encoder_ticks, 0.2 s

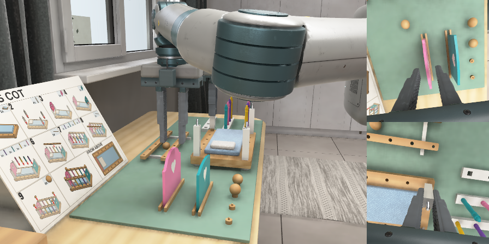R joints 94 42 -93 116 -88 88 -107, 541 -189 112, 0 0 -100, 0 -100 0, 17. L joints 87 52 -78 113 92 -100 -29, 552 284 153, 0 0 -100, -100 0 0, 32. Torso joints 581. Base. Camera 343 985 374, 25 -94 -24, -97 -25 0
3116,2528,987,3363,1051,3050,836,17,3042,2642,1162,3335,3098,914,1719,32,581,0,0,2048

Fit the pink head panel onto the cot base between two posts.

3104,2528,981,3363,1036,3041,837,0,3038,2643,1160,3336,3094,918,1718,32,582,0,0,2048
